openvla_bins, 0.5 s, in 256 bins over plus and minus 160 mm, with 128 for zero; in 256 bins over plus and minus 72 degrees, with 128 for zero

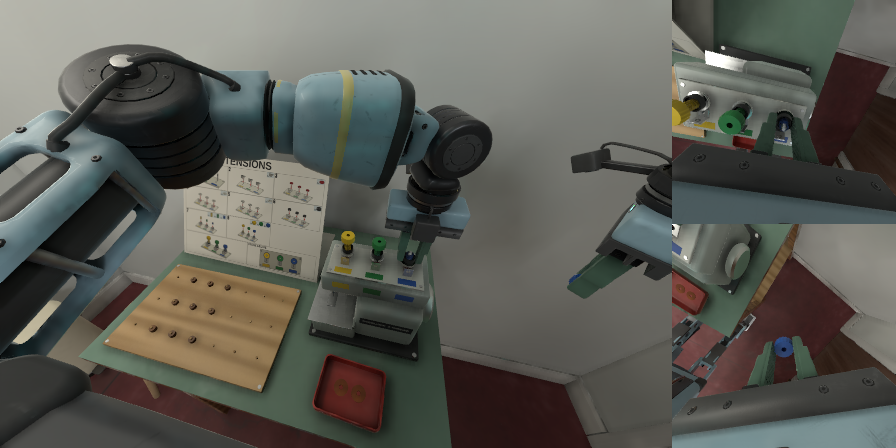R 334 75 298, 0 75 67, 82 -38 43, 25. L 136 56 411, 0 75 66, 97 15 -17, 21. Base. Head 13 41. Camera 505, 0 -75 -66

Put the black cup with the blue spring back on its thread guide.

128 128 128 128 128 128 43 128 129 129 128 128 128 84 128 128 128 128 128
